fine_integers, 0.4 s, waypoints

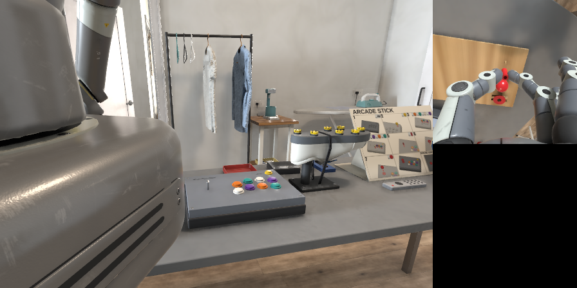R 483 421 82, 0 0 -100, 57 82 0, 6, tips 0 -16 175, 30 98 175, 0 14 178, -30 104 172. Base. Camera 10 -178 377, 89 37 -27, 38 -93 -2
48292,42093,8219,-9371,-29975,1,631,0,-1563,17544,3034,9834,17533,0,1398,17789,-3035,10428,17200,0,0,0

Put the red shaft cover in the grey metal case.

49896,35235,10963,-9376,-29972,-4,0,0,-807,17270,3034,9708,17532,0,225,17316,-3034,9957,17438,2,0,0
